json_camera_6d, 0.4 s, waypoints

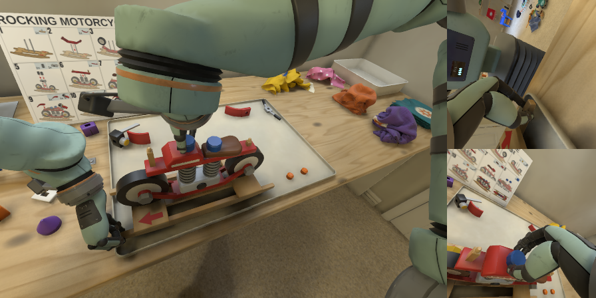R -68 -15 335, -16 68 72, 10 -71 70, 24, tips 13 21 104, 21 57 105, 6 59 105. L -208 176 378, 19 56 81, -39 -71 58, 1, tips 14 -29 104, 14 -48 105, 5 -38 53. Base. Head -25 31. Camera 453, 13 -67 -73
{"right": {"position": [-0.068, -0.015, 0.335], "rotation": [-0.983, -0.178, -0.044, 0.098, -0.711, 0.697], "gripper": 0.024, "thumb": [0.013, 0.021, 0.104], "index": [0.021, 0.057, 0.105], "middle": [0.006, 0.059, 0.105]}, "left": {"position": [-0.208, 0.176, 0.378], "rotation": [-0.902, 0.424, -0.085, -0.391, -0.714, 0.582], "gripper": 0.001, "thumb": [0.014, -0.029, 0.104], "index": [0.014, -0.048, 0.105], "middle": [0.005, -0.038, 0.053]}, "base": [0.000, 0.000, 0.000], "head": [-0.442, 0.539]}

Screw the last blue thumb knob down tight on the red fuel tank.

{"right": {"position": [-0.067, -0.014, 0.335], "rotation": [-0.688, -0.598, 0.411, 0.712, -0.443, 0.545], "gripper": 0.009, "thumb": [0.014, 0.037, 0.100], "index": [0.019, 0.049, 0.103], "middle": [0.005, 0.050, 0.102]}, "left": {"position": [-0.209, 0.176, 0.378], "rotation": [-0.901, 0.425, -0.085, -0.391, -0.714, 0.581], "gripper": 0.000, "thumb": [0.017, -0.044, 0.099], "index": [0.016, -0.032, 0.098], "middle": [0.005, -0.038, 0.053]}, "base": [0.000, 0.000, 0.000], "head": [-0.441, 0.539]}
